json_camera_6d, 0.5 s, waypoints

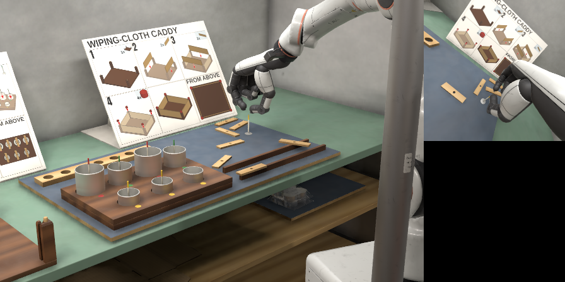R 98 -78 1814, -7 91 41, -72 -33 61, 2, tips 24 49 154, 25 84 157, 9 61 105, -14 57 94, -30 55 85. Base. Camera 1413, -1 -94 -34
{"arm": {"position": [0.098, -0.078, 1.814], "rotation": [-0.690, 0.250, -0.679, -0.720, -0.333, 0.610], "gripper": 0.002, "thumb": [0.024, 0.049, 0.154], "index": [0.025, 0.084, 0.157], "middle": [0.009, 0.061, 0.105], "ring": [-0.014, 0.057, 0.094], "little": [-0.030, 0.055, 0.085]}, "base": [0.000, 0.000, 0.000]}

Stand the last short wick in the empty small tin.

{"arm": {"position": [0.099, -0.053, 1.822], "rotation": [-0.694, 0.250, -0.675, -0.717, -0.335, 0.612], "gripper": 0.002, "thumb": [0.025, 0.049, 0.154], "index": [0.025, 0.084, 0.157], "middle": [0.009, 0.061, 0.105], "ring": [-0.014, 0.057, 0.093], "little": [-0.030, 0.055, 0.085]}, "base": [0.001, 0.001, 0.000]}
